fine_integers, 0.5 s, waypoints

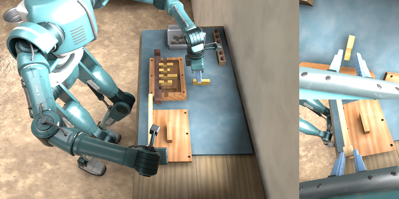R 511 -345 890, -21 55 -81, 94 34 -1, 23. L 576 77 862, 16 4 -99, 28 -96 0, 32. Base. Camera 714 -782 1756, -25 58 -77, 94 34 -5
51134,-34518,89028,-14891,-21035,-4729,2264,57623,7717,86241,-30787,-4342,-2503,3197,0,0,0

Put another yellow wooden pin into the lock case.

51151,-34496,89046,-14886,-21029,-4737,744,57550,7888,83677,-30805,-4351,-2596,697,0,-10,0
